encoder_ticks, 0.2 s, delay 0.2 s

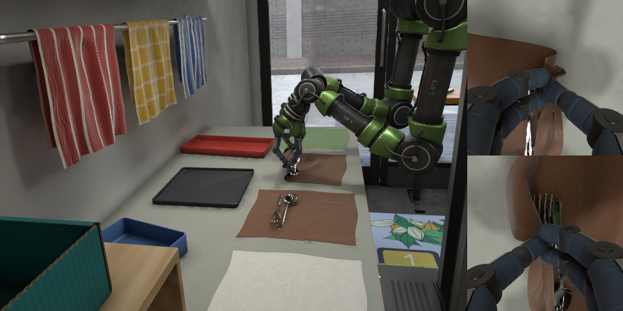R joints -27 1 121 -17 -85 -157, 471 -48 64, 0 0 -100, -100 0 0, 0, tips 0 -7 146, 12 3 147, -12 3 148. L joints -21 -1 123 -14 -84 -163, 471 115 60, 0 0 -100, 100 0 0, 0, tips 0 6 146, 12 -5 146, -12 -4 147. Torso joints 549. Base. Camera 329 1328 515, 24 -91 -33, -97 -23 -6
1745,2061,3420,1860,1083,262,0,0,-7,146,12,3,147,-12,3,148,1813,2034,3447,1891,1094,195,0,0,6,146,12,-5,146,-12,-4,147,549,0,0,2048

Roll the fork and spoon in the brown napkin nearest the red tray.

1745,2062,3421,1860,1082,261,0,0,10,137,12,-11,141,-12,-12,141,1813,2035,3447,1892,1092,195,0,0,-9,139,12,4,143,-12,9,141,549,0,0,2048
